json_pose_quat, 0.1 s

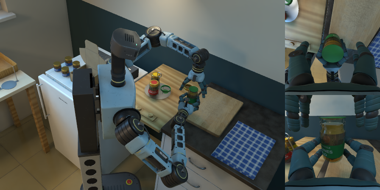R 478 117 165, 59 81 0, 81 -59 0, 49, tips 18 -32 130, 19 34 131, -19 34 131, -19 -32 131. L 481 121 223, 0 0 -100, 81 -59 0, 112, tips 18 66 131, 19 -66 131, -19 -66 131, -19 66 131. Base. Camera -48 -981 1158, 16 75 -64, 98 -17 5
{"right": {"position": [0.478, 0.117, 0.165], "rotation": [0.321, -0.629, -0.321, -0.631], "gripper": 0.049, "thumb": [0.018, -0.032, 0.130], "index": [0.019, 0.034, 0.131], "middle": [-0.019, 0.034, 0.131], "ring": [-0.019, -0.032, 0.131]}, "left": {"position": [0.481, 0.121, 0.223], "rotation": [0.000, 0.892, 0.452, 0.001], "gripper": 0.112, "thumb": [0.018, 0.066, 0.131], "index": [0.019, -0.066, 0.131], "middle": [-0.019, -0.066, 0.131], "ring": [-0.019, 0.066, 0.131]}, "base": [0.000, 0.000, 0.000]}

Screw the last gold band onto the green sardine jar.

{"right": {"position": [0.482, 0.120, 0.164], "rotation": [0.321, -0.630, -0.321, -0.630], "gripper": 0.034, "thumb": [0.018, 0.008, 0.111], "index": [0.019, -0.024, 0.095], "middle": [-0.019, -0.024, 0.095], "ring": [-0.019, 0.024, 0.095]}, "left": {"position": [0.485, 0.124, 0.220], "rotation": [0.001, 0.892, 0.452, -0.001]}}
